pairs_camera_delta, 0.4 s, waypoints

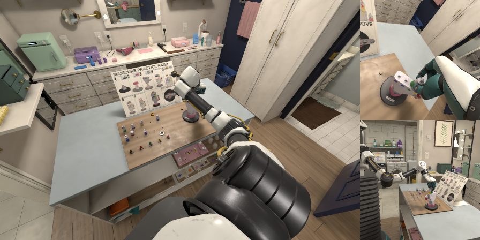R 88 -138 814, 0 66 75, 53 -64 56, 4, tips 16 32 123, 17 59 125, 7 45 62, -10 43 56, -22 42 51. Base. Head -48 46. Camera 678, 1 -69 -73

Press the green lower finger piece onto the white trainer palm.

position x=+0 y=-2 z=-1 rotation rx=-0.7 ry=+0.0 rz=+0.0 grip=-4 thumb thumb_x=+3 thumb_y=+27 thumb_z=-11 index index_x=+4 index_y=-28 index_z=-14 middle middle_x=+0 middle_y=+0 middle_z=+1 ring ring_x=+0 ring_y=+0 ring_z=+0 little little_x=+1 little_y=+0 little_z=+0 | base forward=+0 left=+0 turn_left=+0.0 | head pan=+0.2 tilt=+0.0
